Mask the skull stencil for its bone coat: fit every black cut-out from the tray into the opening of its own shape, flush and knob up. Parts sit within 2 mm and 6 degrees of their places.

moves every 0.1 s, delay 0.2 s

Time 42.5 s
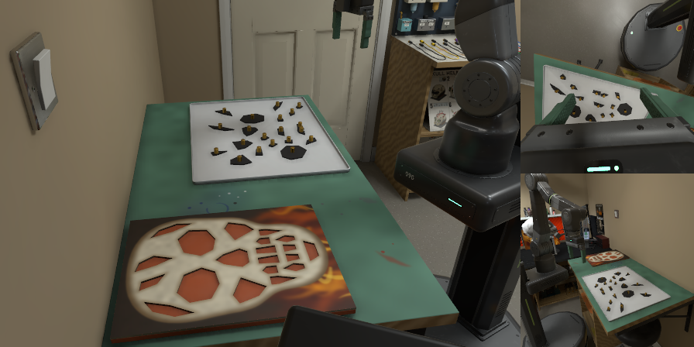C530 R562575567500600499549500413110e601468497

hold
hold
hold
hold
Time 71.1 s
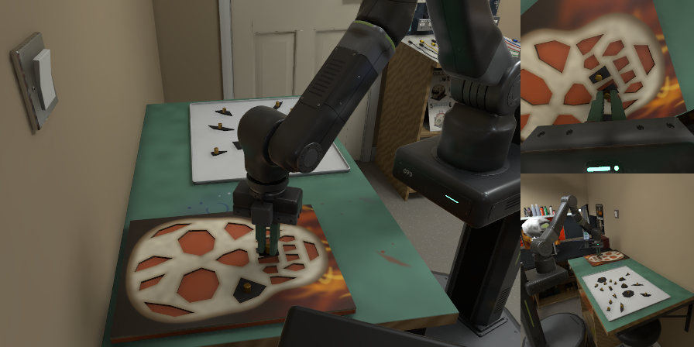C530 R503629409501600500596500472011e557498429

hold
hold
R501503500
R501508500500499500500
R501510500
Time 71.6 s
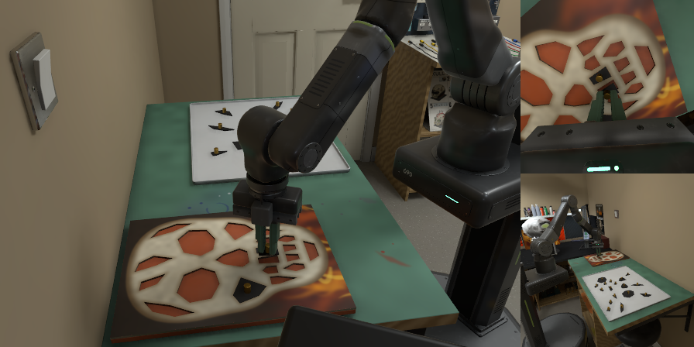C530 R503630409501600500596499472011e557499429

R501508500
R501506501
R501504501
R501502501
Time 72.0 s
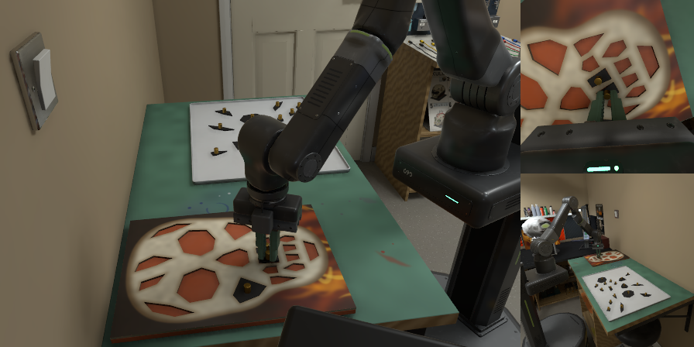C530 R503634409501600500596499472011e555501428

hold
hold
R500501500500500500510
R500501500500500500507
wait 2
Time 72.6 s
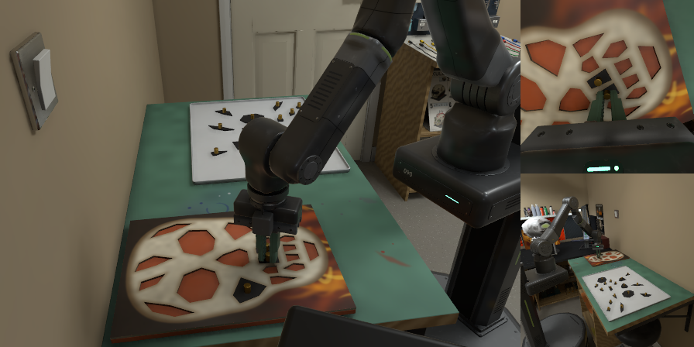C530 R503634409500600500596500472011e555501428

R501500501
hold
hold
hold
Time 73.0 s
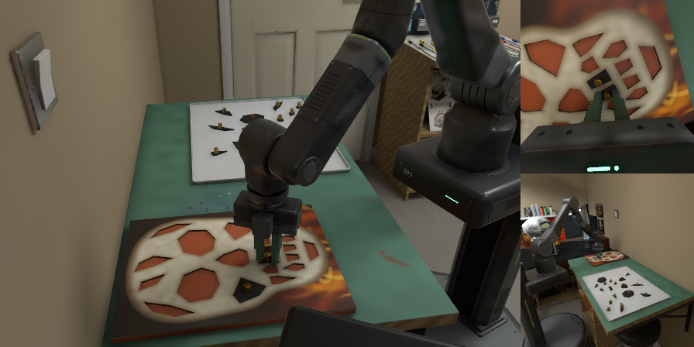C530 R503634409500600500596500472018e555501428

R501494500
R501489501
R502487506
R503486514500499500509
R504485525500497500500
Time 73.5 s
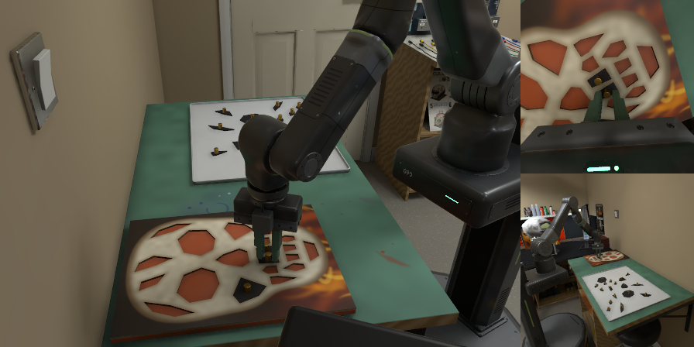C530 R503632409500600500596500472018e557499429

R507487537500496500500
R509490551500495500500
R511493560500494500500
R512496565500493500500
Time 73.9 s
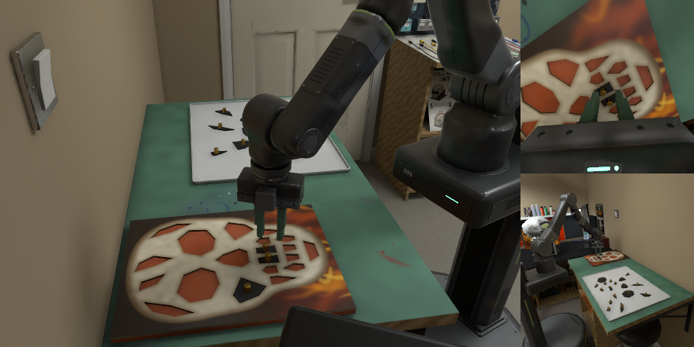C530 R505626422500600500597500477027e559492439

R512499567500493500500
R512500568500493500500
R512499568501493500500
R513499567501493500500
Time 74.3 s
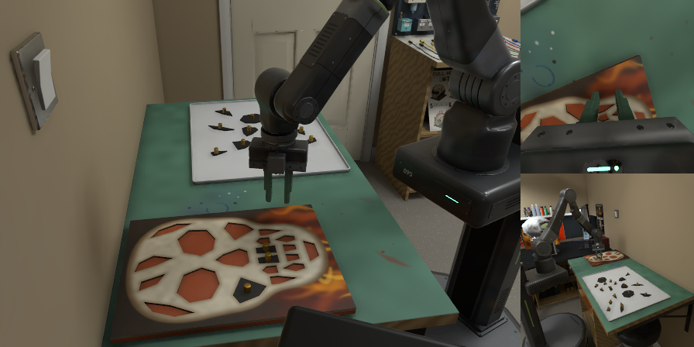C530 R510625450501600499599499487027e558487454

R513500567501493500500
R512503568501493500500
R512505568501493500500
R512507566501494500500
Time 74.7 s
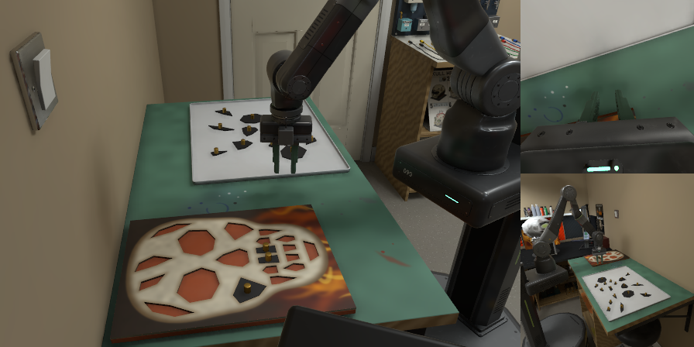C530 R515625480500600499600499498027e557485471

R511508563501494500500
R510508554501494500500
R508508543501495500500
R505506529
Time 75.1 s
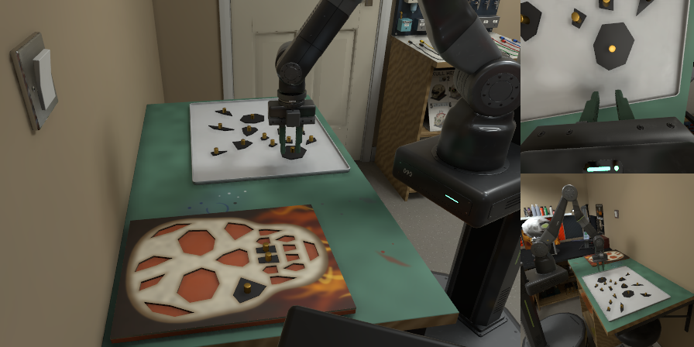C530 R519628508501600499600499507027e555487488

R503503517501499501500
R502501508
hold
hold
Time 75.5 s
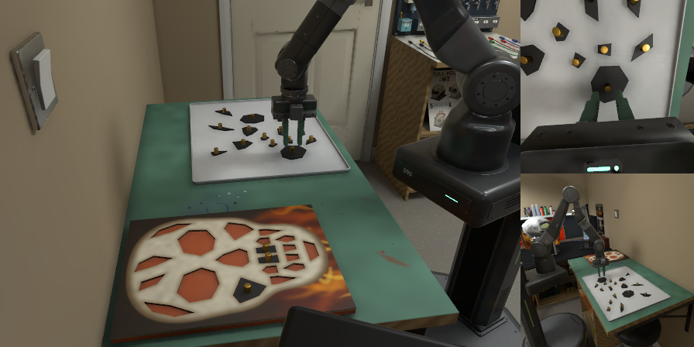C530 R521631519500600500599500511027e554489494

hold
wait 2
R500500498
hold
R501499499
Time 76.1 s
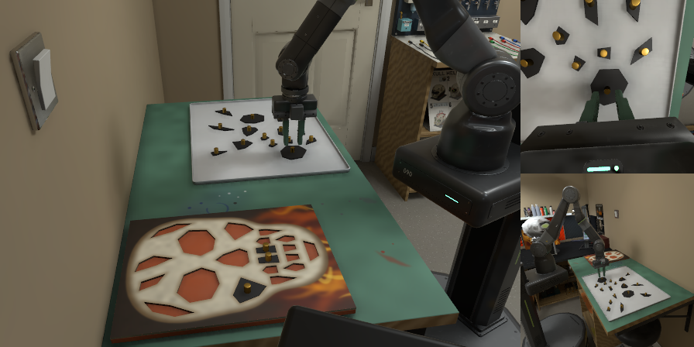C530 R521631520500600500599500511027e554489494

hold
hold
R501505500
R501510500
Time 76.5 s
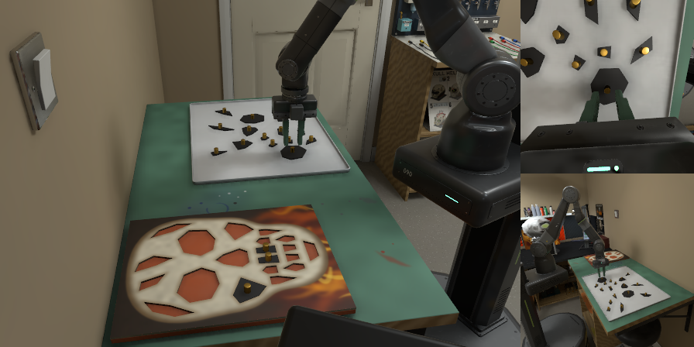C530 R521631519500600500599500511027e554489494

R501512500
R501510500500499500473
R501506500
R500502500500500500500
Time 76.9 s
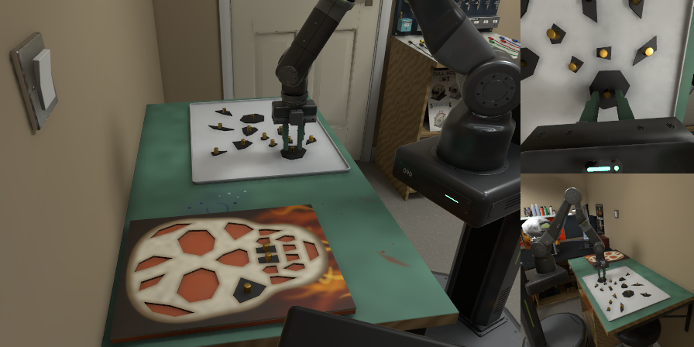C530 R521636519500600500599500511027e550492495

hold
hold
hold
R501494499
R501487499
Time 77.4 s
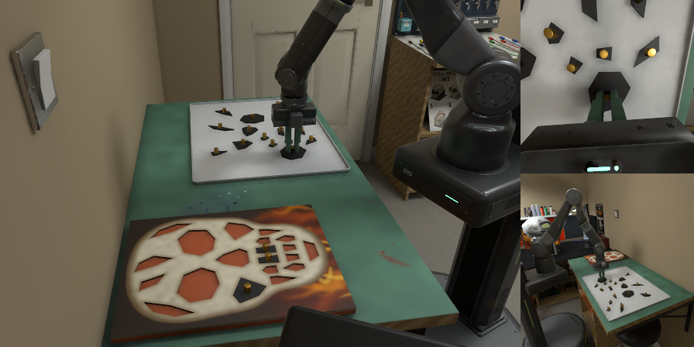C530 R521636520500600500599500511011e549493495

R499482495500503500500
R497480489500507500500
R493480479500514500500
R489482469500521500500
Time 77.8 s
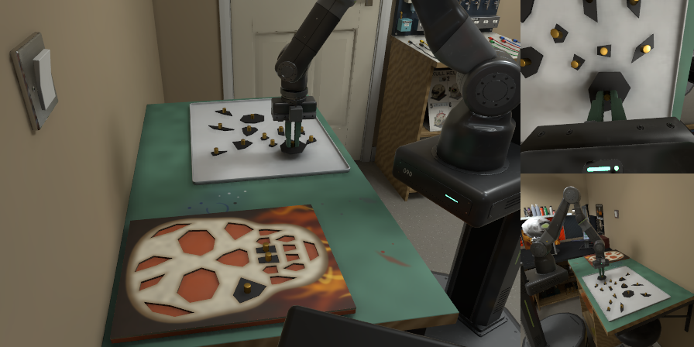C530 R520628516500600500600500504011e554488492

R484486458500528500500
R481491450500533500500
R479495446500536500500
R479498444499537501500
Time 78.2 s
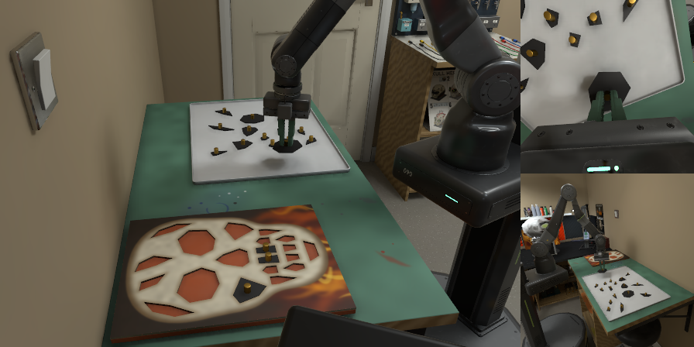C530 R514624500501600501594500467011e557485481

R479500444499538501500
R479500444499538500500
R478499444499538500500
R479499444499538500500
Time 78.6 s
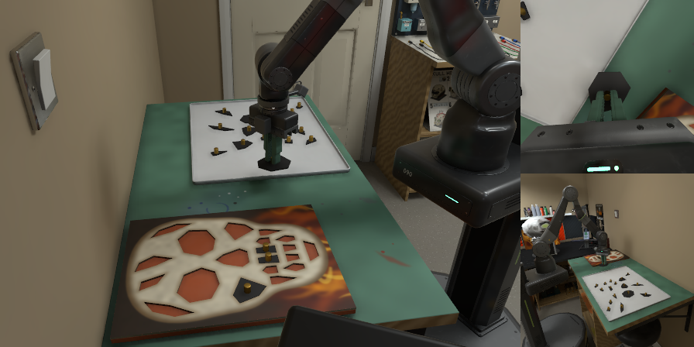C530 R504623476500600500562500421011e555487467

R479499444500538500500
R479500444500538500500
R478500444499537501500
R479500445499537501500
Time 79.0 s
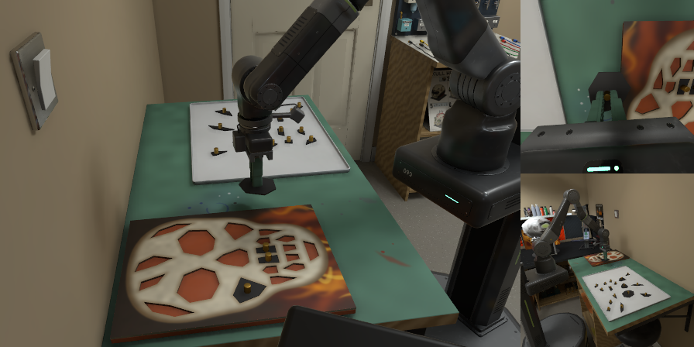C530 R495623451501600501509501400011e552492453

R479499445499538500500
R479500444500538500500
R479502444500538501500
R479505445499538501500
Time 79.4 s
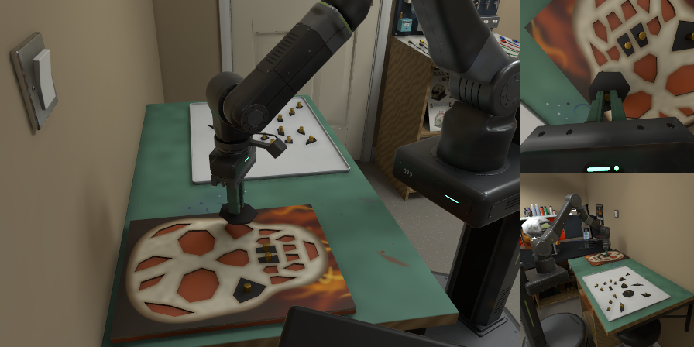C530 R485623426501600500454501411011e549499440

R480507448499536501500
R481508453499533500500
R485508462500527500500
R489507471500520500500
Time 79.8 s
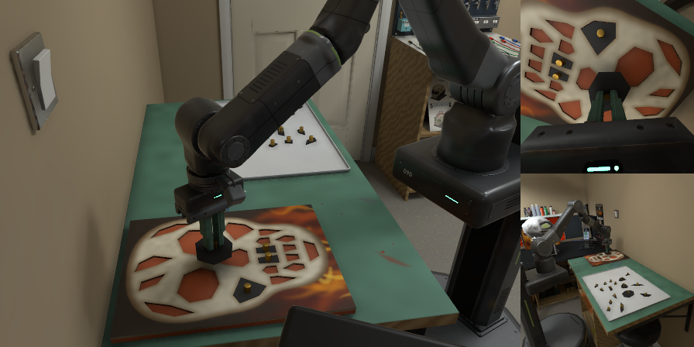C530 R477626403500600500415500448011e546511428

R494505483499512501500
R497503492499506501500
hold
hold
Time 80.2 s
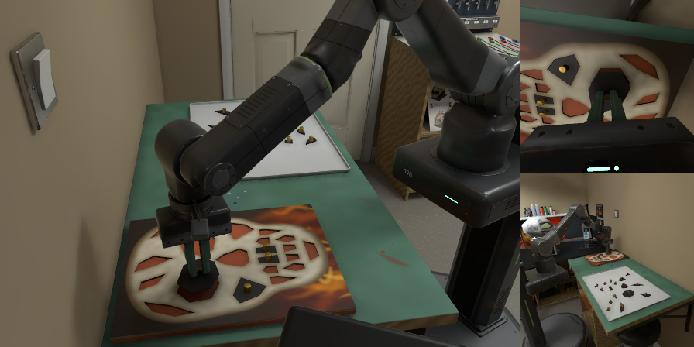C530 R473629394500600500406500467011e544517424

R501499500
hold
R501500501
R500503501
R500507501
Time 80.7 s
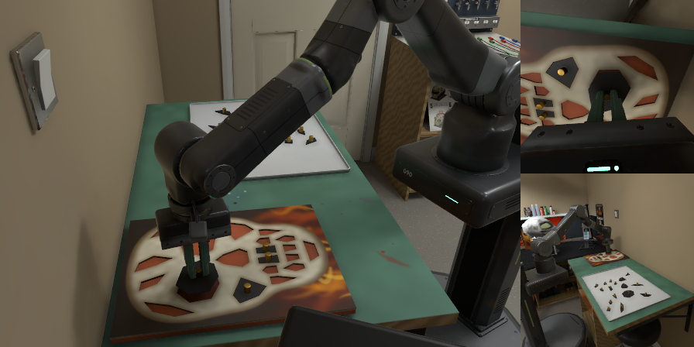C530 R473629394500600500406500467011e544517423

R501509500
R501509500
R501506501
R501504501
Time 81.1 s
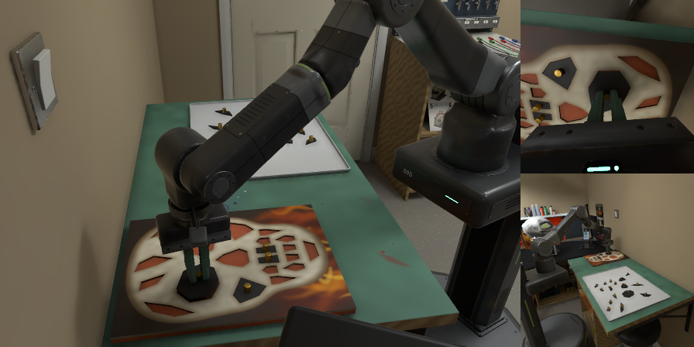C530 R473633394500600500406500467011e543520423

hold
hold
R500500500500500500510
R500500500500500500507
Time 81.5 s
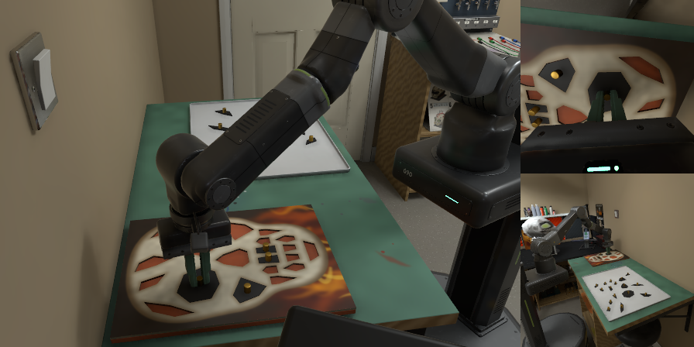C530 R473634394500600500406500467011e542520422

hold
R501500501
hold
hold
hold
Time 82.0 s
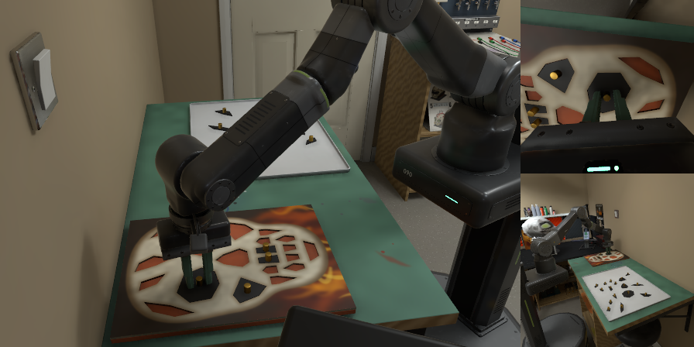C530 R473635394500600500406500467021e542520422

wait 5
R501499501
hold
hold
R500495501
R500490502
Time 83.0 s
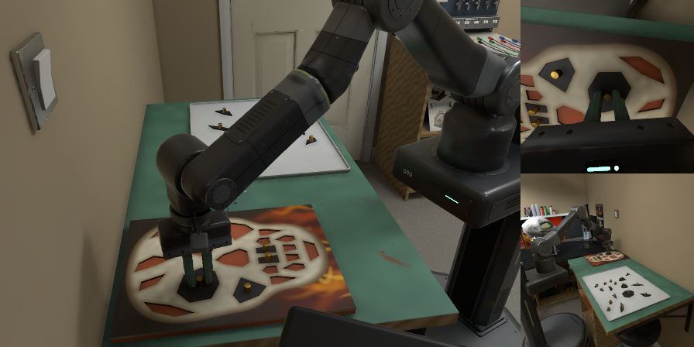C530 R473634394500600500406500467018e542520423

R501486506500499500500
R501485513500497500509
R500485525500494500500
R500487538500491500500
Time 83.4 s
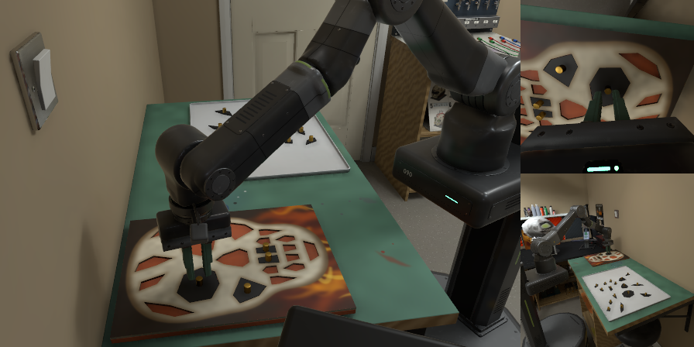C530 R473629397500600500406500465018e543517425

R499489551500488500500
R499493560500486500500
R499496565500484500500
R499498566500484500500
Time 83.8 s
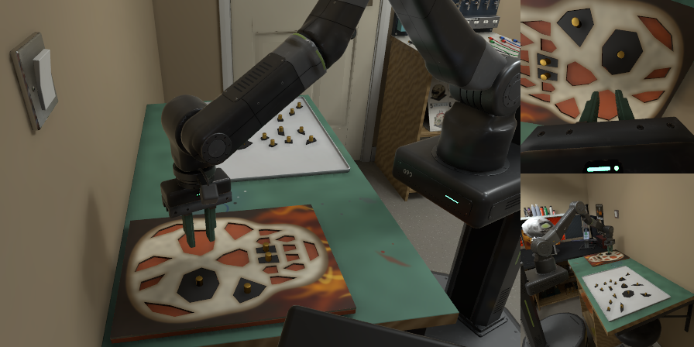C530 R472625418500600500414500449027e543509436

R499499567500484500500
R499500567501484500500
R499499567501484500500
R499499566501483500500
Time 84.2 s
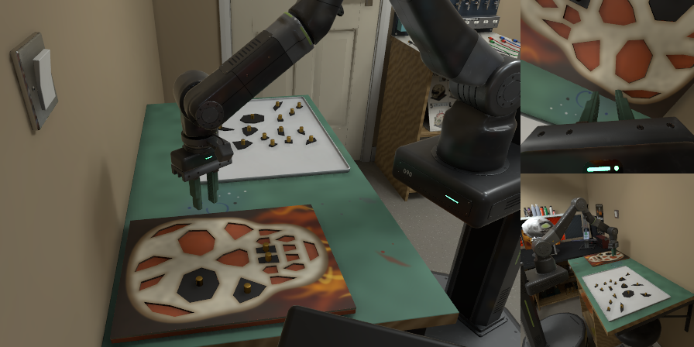C530 R471625451500600500431500428027e540504452

R499499567500483500500
R499500567500484500500
R499502567501484500500
R499505566501484500500
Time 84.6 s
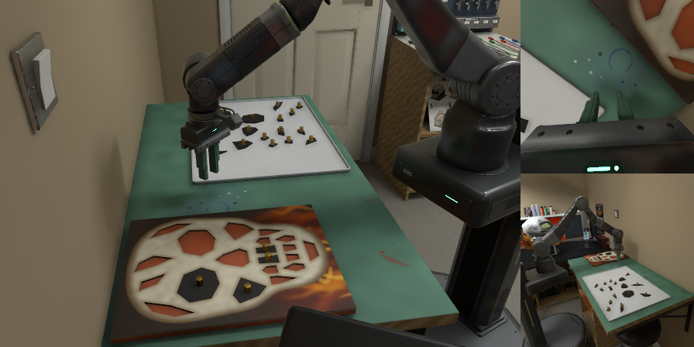C530 R470625476500600499448499414027e538503468

R499507564501484500500
R499507562501485501500
R500508553500487500500
R500507542500489500500
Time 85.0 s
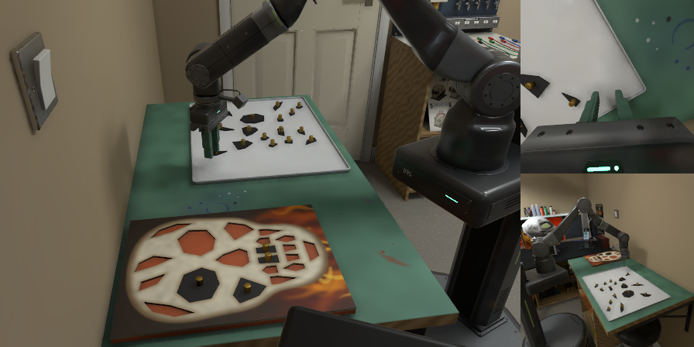C530 R469628505500600500470500404027e534507483

R501505528501493500500
R501502517501496501500
R501500507
hold
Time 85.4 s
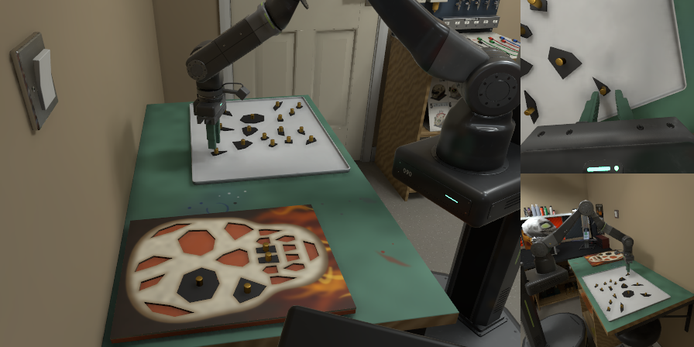C530 R468631519500600500482500402027e533511491

R501499500
hold
R501500500
R501505500
R501509500
R501511500
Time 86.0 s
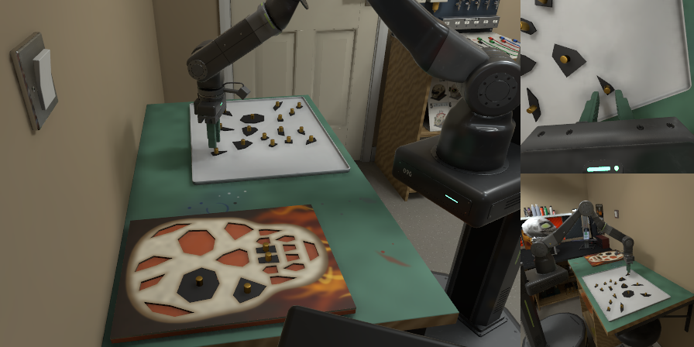C530 R468631519500600500482500402027e532511492

R501509500500500500473
R501505500
R501502500
hold
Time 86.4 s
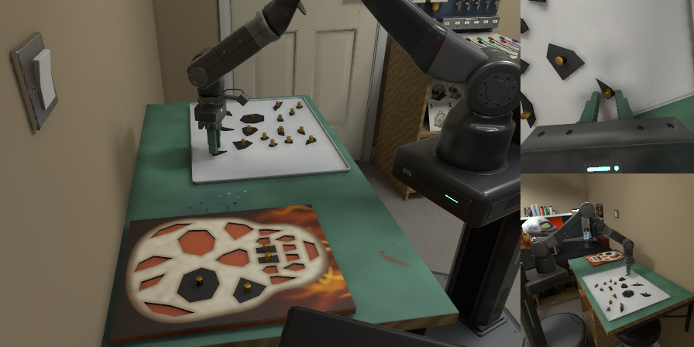C530 R468636519500600500482500402027e531514492

hold
hold
hold
hold
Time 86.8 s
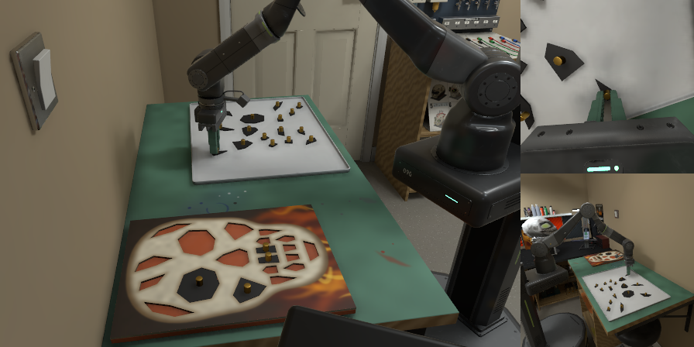C530 R468636519500600500482500402010e530514492

hold
hold
hold
R502499499
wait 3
R501493499
R501486498
R503481494
R506480488500501500500
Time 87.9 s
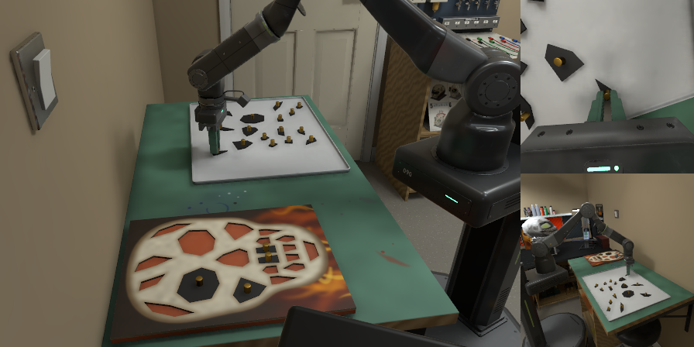C530 R468635519500600500482500402010e532512492

R510481475500502500500
R514482463500503500500
R518486451500504500500
R522490442500504500500
